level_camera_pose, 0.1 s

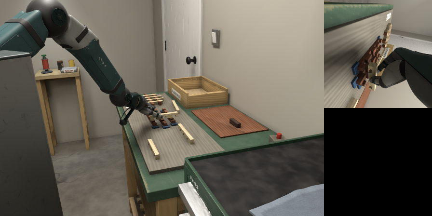R -31 399 1036, 79 58 19, -24 0 97, 0, tips 15 35 125, 16 59 126, 6 40 64. Base. Camera 465, -1 34 94, 100 4 0
R492600509579558519476500597000t500500500i500500500m500500500 B500500500

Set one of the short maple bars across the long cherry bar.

R492600510580557520476500597000t502514495i502486495
